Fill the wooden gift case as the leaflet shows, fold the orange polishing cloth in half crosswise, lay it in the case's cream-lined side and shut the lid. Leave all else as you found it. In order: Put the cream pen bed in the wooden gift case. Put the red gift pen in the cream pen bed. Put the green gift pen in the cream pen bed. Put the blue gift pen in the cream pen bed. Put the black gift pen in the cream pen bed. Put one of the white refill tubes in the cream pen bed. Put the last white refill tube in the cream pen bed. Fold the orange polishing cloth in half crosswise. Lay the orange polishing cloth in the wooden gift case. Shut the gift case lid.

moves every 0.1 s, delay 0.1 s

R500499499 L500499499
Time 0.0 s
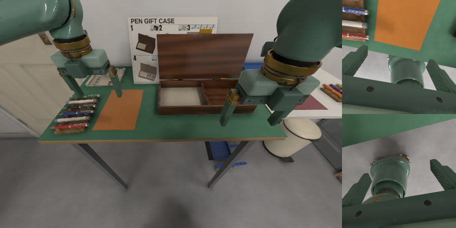C548 R547562298500600500600500501110e615523278 L446565327500600500600500501110e391524282 E499547

R500497499 L500497499e500494498
R500491498e500488496 L500490498e501483495
R500483498501500500500e499480493 L500481498501500500500e502474492
R500476498e499474491 L500475498e504468490
R500472498e498469490 L500471498e506465491
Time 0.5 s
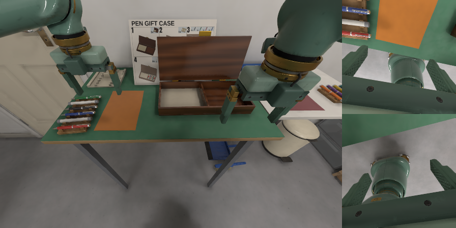C548 R547561300500600501600500501110e615521278 L446563330500600500600500501110e392519282 E499547

R500477499e498474492 L500477499e505473493
R500481500e498478493 L500481500e504478494
R500480500e498477493 L500481500e504476494
R500479499e498476493 L500479499e505475494
R500479499e498476493 L500479499e505477494
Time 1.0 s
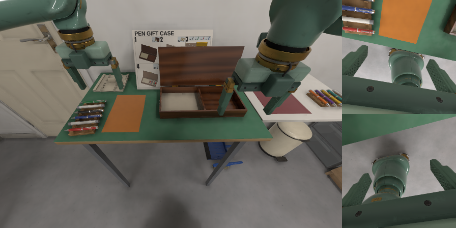C548 R547561306500600500600500501110e613518280 L446563336500600500600500501110e394516285 E499547

R500480500e498477493 L500481500e504478495
R500482501e498478494 L500482500e504478495
R500482500e498477494 L500482500e505478496
R500486500500500500500e498478495 L500486500500500500500e505481497
R500493500e498487497 L500493501e503488498
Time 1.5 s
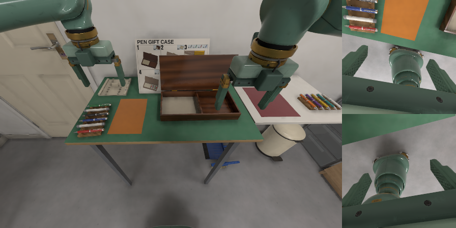C547 R547563312500600500600500501110e612518282 L446565341500600500600500501110e397517288 E499547

L500499501
R500500501
R500498500500500500500
L500498498500500500500
L500498498500500500460
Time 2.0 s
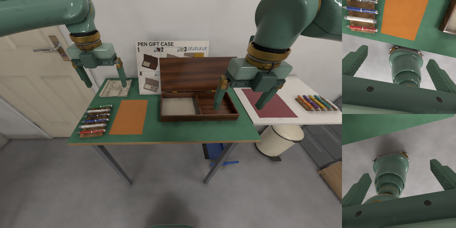C548 R547564313500600500600500501110e612518282 L446566342500600500600500501110e397516288 E499547

R504502500 L494502499500496500460
R511507500 L483508499500489500460
R517510499 L469515498500481500464
R521512498 L457522497500473500500
R526516499 L449526496500467500500
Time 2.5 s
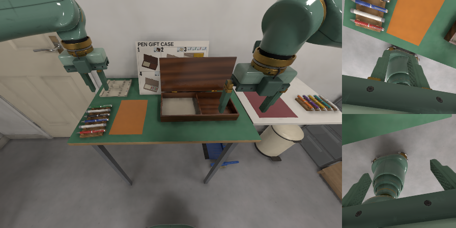C548 R554568313500600500600500501110e617521278 L434572342500600500596500528034e390519283 E499547

R532519499 L445528496500465500500
R535520499 L445529496500465500500
R536520499 L446528495500465500500
R536520501 L445528495500464501500
R536520501 L445528496500465501500
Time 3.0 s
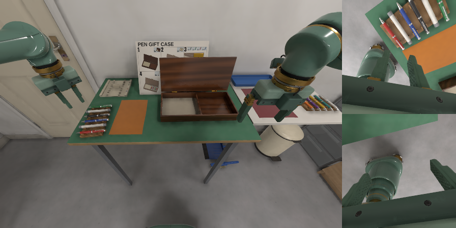C548 R575581313500600500600500501110e628528266 L400590340500600500551500586034e377527272 E499547

R536521502 L445528497500465501500
R535521503 L445528496500465501500
R532520504 L446528496501466501500
R527517503e505498488 L447527497501466500500e497507495
R522514503e502486491 L455523497500471500500e500508500
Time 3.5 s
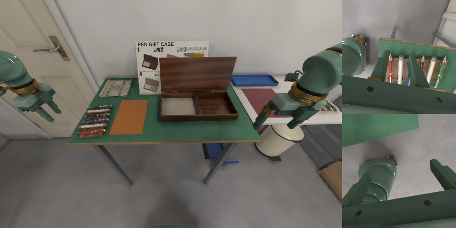C548 R591591314500600500600500501110e633533256 L374604339501600499494501600034e373534268 E499547

R518510503e500481494 L467516498500479501500e501506501
R512507501e499486497 L481509499501488501500e500505501
R506502500e499493499 L493502501e500503501
Le500501501
R500500499 L500499500500500500500
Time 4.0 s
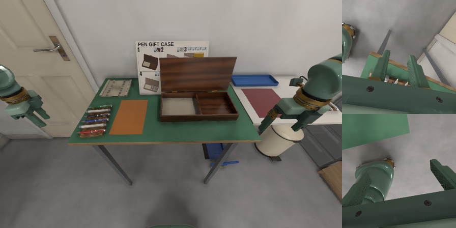C547 R596594315500600500600500501110e633527254 L364609338500600500473500596034e373536268 E499547

hold
hold
L501499499
B503500498
B506499497
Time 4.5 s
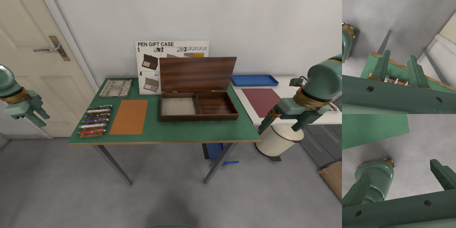C547 R596594315500600500600500501110e633527254 L364609338500600500473500596034e373536269 E499547

B508499495
B510499493
B512498492
L500500500 B515497491
B517497489
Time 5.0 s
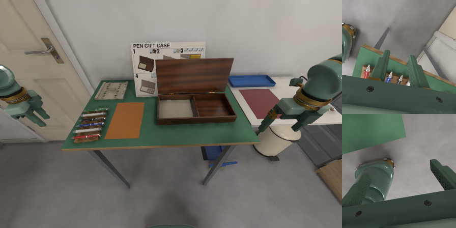C547 R596594315500600500600500501110e633527254 L364609338500600500473500596034e374536269 E499547

B519497488
B521497487
B522497486
B524497485
B525496484
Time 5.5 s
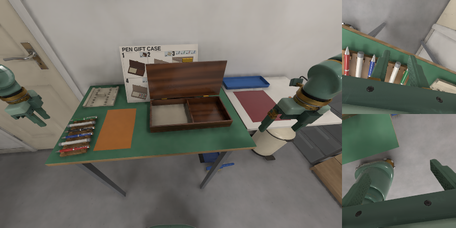C547 R596594315500600500600500501110e633527254 L364609338500600500473500596034e374536268 E499547

B526496484
B526496484
B527496483
B527496483
B526496483
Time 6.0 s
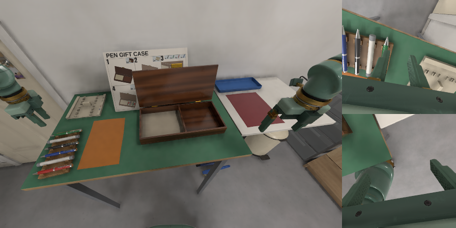C548 R596594315500600500600500501110e633527254 L364609338500600500473500596034e374536268 E499547

B526496483
B526496484
B525496485
B524496485
B522497485
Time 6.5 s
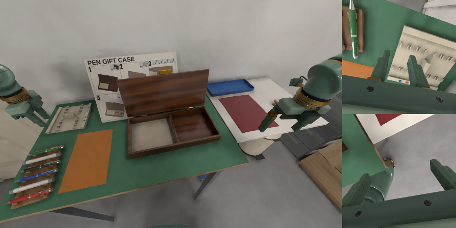C548 R596594315500600500600500501110e633527254 L364609338500600500473500596034e374536268 E499547

B520497487
B519497488
B517498489
B515498491
B513498492
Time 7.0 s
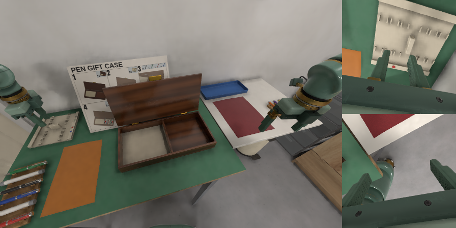C548 R596594315500600500600500501110e633527254 L364609338500600500473500596034e374536268 E499547

B510498494
B507499495
B505500497
hold
hold
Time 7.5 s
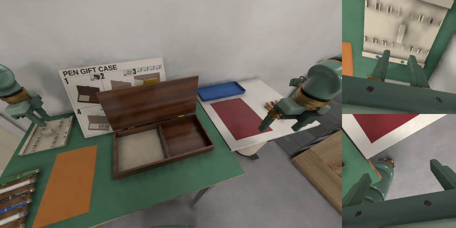C548 R596594315500600500600500501110e633527253 L364609338500600500473500596034e374536268 E499547

hold
hold
hold
hold
E512502
E538507
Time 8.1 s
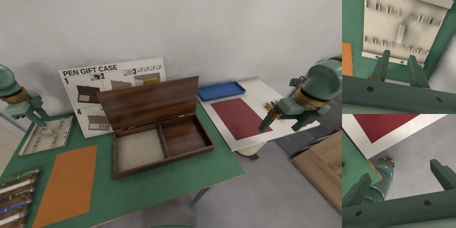C548 R597594314500600500600500500110e633527252 L365609340500600500474500597034e374536270 E500547

E567513
E584517
E580516
E555511
hold
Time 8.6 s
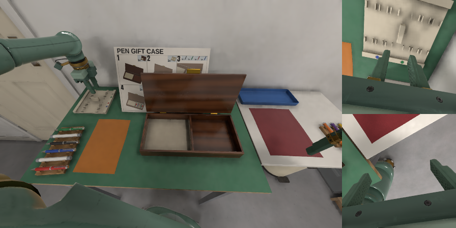C552 R621593274500600500593500464110e633525203 L414608382500600500511500599034e397535313 E521552

hold
hold
hold
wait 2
L490510500
L481522500
